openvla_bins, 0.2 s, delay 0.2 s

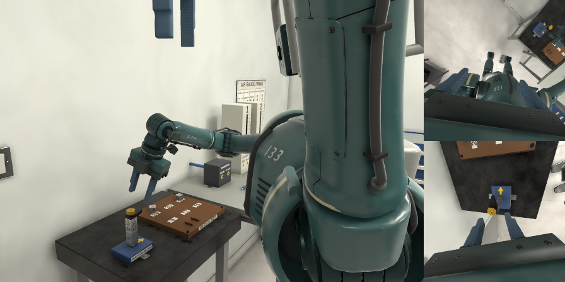R -209 149 861, -33 90 28, 87 41 -28, 45. L -47 -147 404, -1 97 23, 15 -22 96, 110. Base. Camera 1389, 1 -97 -22

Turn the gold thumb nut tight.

135 125 126 132 118 138 103 128 128 128 128 128 128 255 128 128 128
